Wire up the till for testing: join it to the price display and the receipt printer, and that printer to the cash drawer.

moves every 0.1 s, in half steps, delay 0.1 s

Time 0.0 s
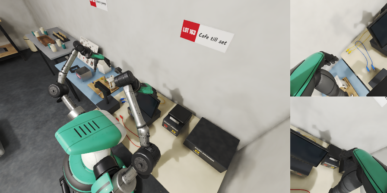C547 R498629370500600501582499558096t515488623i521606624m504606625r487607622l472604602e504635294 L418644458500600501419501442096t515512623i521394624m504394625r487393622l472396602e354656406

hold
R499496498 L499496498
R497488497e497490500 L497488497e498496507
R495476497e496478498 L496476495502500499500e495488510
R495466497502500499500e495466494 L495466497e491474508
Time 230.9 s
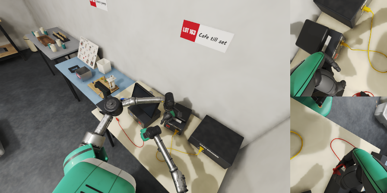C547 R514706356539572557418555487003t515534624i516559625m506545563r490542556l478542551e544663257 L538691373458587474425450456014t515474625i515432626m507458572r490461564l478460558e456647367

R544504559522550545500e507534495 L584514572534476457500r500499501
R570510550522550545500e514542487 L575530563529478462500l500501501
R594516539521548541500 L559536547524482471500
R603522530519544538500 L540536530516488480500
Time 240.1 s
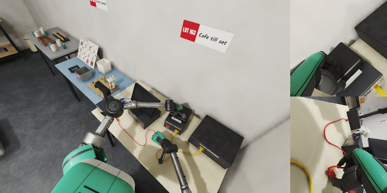C547 R528729357524586546415496552015t515526624i515568625m507543574r490540566l479539559e553681242 L562700394504600501429504430015t515474625i515431626m507457574r490460566l479461560e458652368

R514468485 Li502510498
R511480490
R507492495
hold
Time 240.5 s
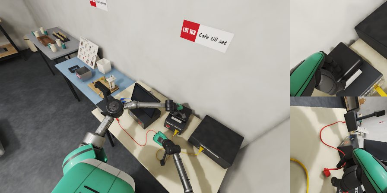C547 R530722353524586546414496551015t515526624i515568625m507543574r490540566l479539559e555678239 L562700394504600501429504430015t515474625i515432625m507457574r490460566l479461560e458652368

R503502503
Li502510499
hold
hold
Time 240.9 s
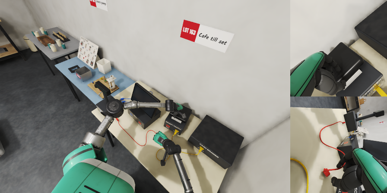C547 R530722353523586546414496551015t515526624i515568625m507543574r490540566l479539559e555678238 L562700394504600501429504430015t515474625i515432625m507457574r490460566l479461560e458652368

R503504501
R501504502
hold
Li503511498
hold
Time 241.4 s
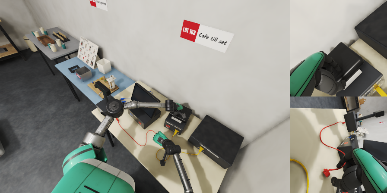C547 R530722353523586546414496551015t515526624i515568625m507543574r490540566l479539559e555678238 L562700394504600501429504430015t515474625i515432625m507457574r490460566l479461560e458652368

Li502511498
hold
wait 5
Li502510499
hold
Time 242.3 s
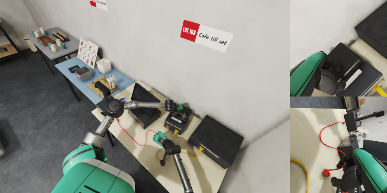C547 R530722353523586546414496551015t515526624i515568625m507543574r490540566l479539559e555678238 L562700394504600501429504430014t515474625i515432625m507457574r490460566l479461560e458652368

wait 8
Li503511498
hold
hold
hold
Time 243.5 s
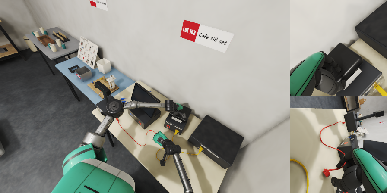C547 R530722353523586546414496551015t515526624i515568625m507543574r490540566l479539559e555678238 L562700394504600501429504430014t515474625i515432625m507457574r490460566l479461560e458652368

hold
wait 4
Li501510499
hold
hold
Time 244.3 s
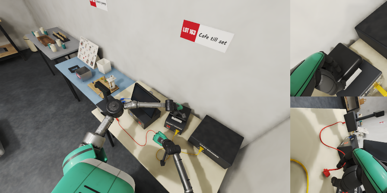C547 R530722353523586546414496551015t515526624i515568625m507543574r490540566l479539559e555678238 L562700394504600501429504429014t515474625i516433625m507457574r490460566l479461560e458652368

Li502510498
hold
hold
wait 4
Li503509498
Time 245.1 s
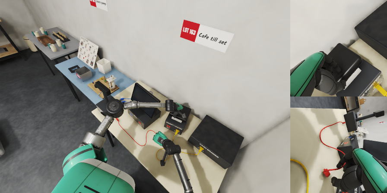C547 R530722353523586546414496551015t515526624i515568625m507543574r490540566l479539559e555678238 L562700394504600501429504430014t515474625i515433625m507457574r490460566l479461560e458652368

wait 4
Li501509499
hold
hold
Li502508500
hold
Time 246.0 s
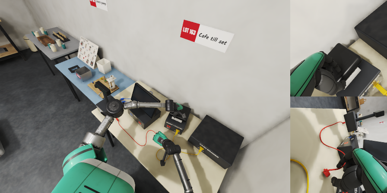C547 R530722353523586546414496551015t515526624i515568625m507543574r490540566l479539559e555678238 L562700394504600501429504430014t515474625i515432625m507457574r490460566l479461560e458652368

hold
hold
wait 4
Li502509498
hold
